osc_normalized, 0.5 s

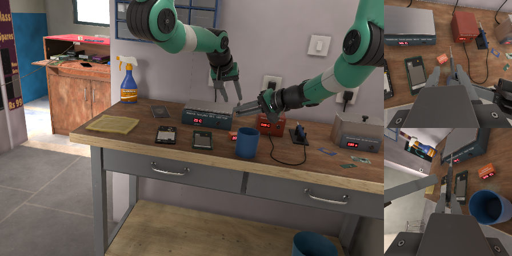R 244 29 149, 43 77 -47, 12 -57 -82, 10. L 273 53 188, 57 -28 -77, -9 -95 29, 36. Base. Camera -703 37 447, 92 14 -37, 18 -98 8

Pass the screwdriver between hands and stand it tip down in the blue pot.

[-0.019, -0.045, 0.067, 0.277, 0.410, -0.275, 1.00, -0.010, 0.252, 0.009, 0.423, -0.111, -0.175, 0.09, 0.000, 0.000, 0.000]
